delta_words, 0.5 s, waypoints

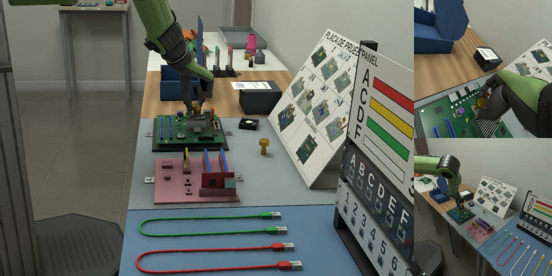R -25 403 1179, -2 100 -1, 82 2 57, 14, tips 7 27 125, 24 68 126, 7 44 70, -10 41 63. Base. Camera 1273, 1 39 92, 100 -2 0

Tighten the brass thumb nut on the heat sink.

R right 0 close 14t505519499i499480496m500500499r500500499
